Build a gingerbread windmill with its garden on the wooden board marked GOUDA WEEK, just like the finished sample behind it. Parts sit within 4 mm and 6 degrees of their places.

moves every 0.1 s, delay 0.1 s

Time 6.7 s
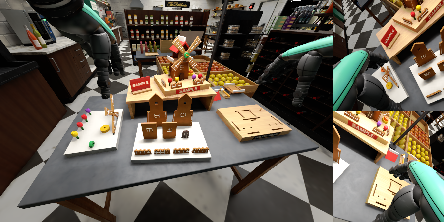C539 R578536319500600501493499600096t515488623i521606624m504606625r487607622l472604602e628520232 L471527312501600500508500400096t515512623i521394624m504394625r487393622l472396602e395507263 E496530

hold
R502498498500501500500
R505496495500502500500
R512495489500505500500e500500486
R521497483500508500500e498493470
R531499476500513500500e493486452 L500499499
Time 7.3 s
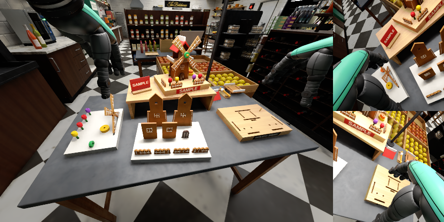C539 R582534316500600501498499600096t515488623i521606624m504606625r487607622l472604602e628520229 L471527312501600500508500400096t515512623i521394624m504394625r487393622l472396602e395507263 E496530

R539501469500519500500e487484442
R543503465500524500500e483488442
R545503466500526499500
R544504468499525499500
R540504471499521499500
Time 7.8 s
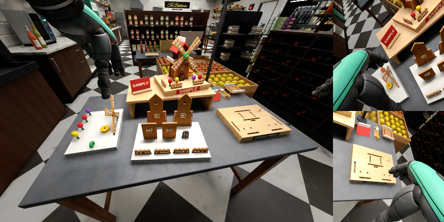C539 R603536300500600502536498593096t515488623i521606624m504606625r487607622l472604602e622514202 L471528312501600500508500400096t515512623i521394624m504394625r487393622l472396602e395507263 E496530

R534504476500516500500e486505474
R528504480500511499500e493513482
R521504485499507499500e499515490
R515504490499504499500e501512495
R508503495e501508497
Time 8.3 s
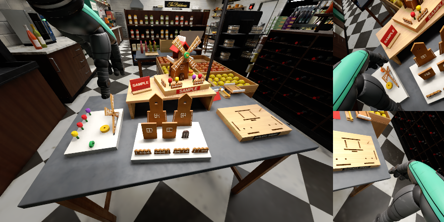C539 R618538289500600501556499583096t515488623i521606624m504606625r487607622l472604602e616518189 L471527312501600501508500400096t515512623i521394624m504394625r487393622l472396602e395507263 E496530

R503502498
hold
R500499500500500500500
hold
B501497499
B503490497
